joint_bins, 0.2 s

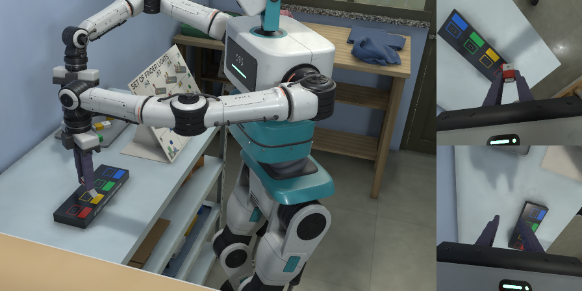R joints 111 42 -123 79 -64 66 148, 565 -266 179, 10 17 -98, -86 50 0, 50. L joints 86 -3 -87 40 -94 90 60, 582 11 140, -3 -1 -100, -28 96 0, 29. Torso joints 383. Base. Camera 708 1246 962, -33 -80 -50, -93 35 4

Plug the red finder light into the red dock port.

130 133 119 116 123 142 136 99 127 131 122 144 118 114 99 37 128 128 128 128
